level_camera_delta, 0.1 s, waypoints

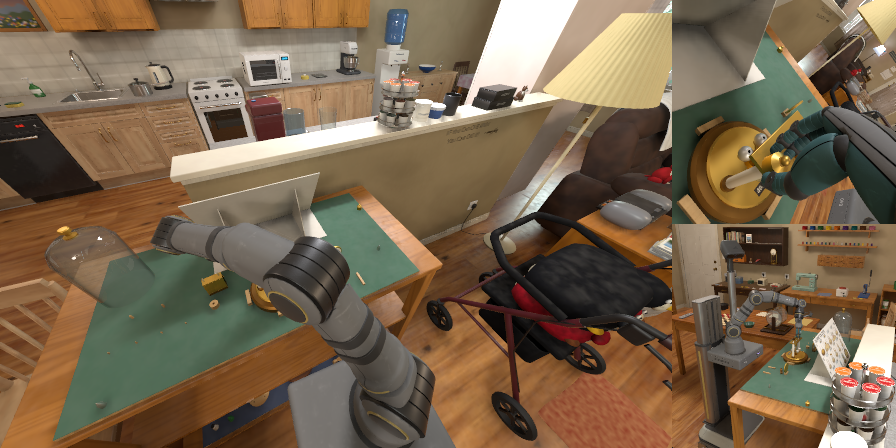R -230 497 374, 0 100 0, 81 0 58, 19, tips 12 22 104, 20 53 105, 4 55 105. Base. Camera 660, 0 68 73, 100 0 0

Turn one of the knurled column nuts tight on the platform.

R500500500500447500506t500496500i500504500m500504500 B500499500
